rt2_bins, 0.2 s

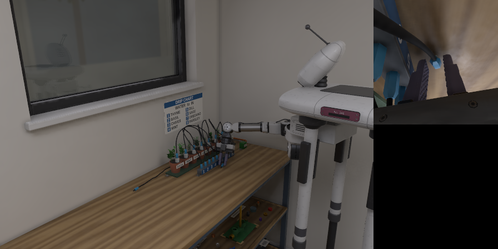R 755 -15 881, -18 41 -89, -90 -43 -1, 23. Base. Camera -487 1255 1660, 75 -60 -28, -63 -77 -3

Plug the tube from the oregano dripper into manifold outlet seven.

0 128 128 128 128 128 128 255 128 128 128
